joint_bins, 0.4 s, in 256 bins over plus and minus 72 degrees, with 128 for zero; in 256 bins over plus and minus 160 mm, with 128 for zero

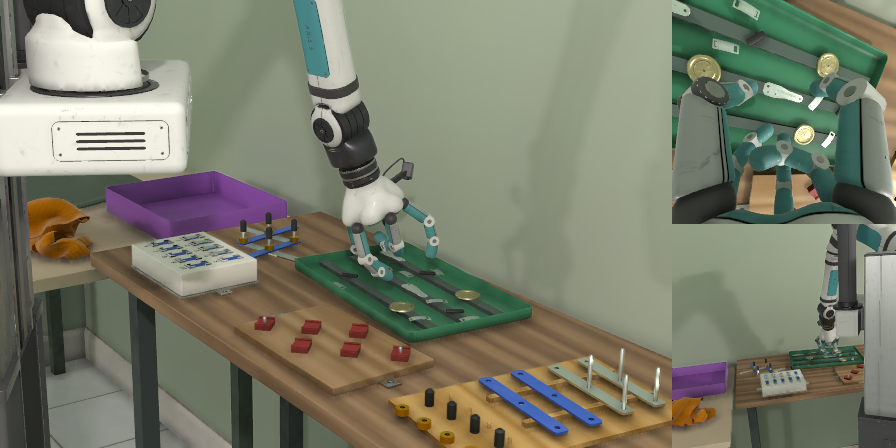R joints -47 58 105 98 -15 51, 476 360 62, 36 2 -93, -22 -97 -10, 52, tips 0 -60 147, 56 -18 146, -12 -17 93, -13 18 147, -21 -7 147. Torso joints 866. Camera 193 -1296 634, 11 95 -29, 99 -11 1

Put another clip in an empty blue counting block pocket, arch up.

140 135 117 132 129 119 84 128 128 128 128 128 128 128 128 128 128 128 128 128 128 128 128
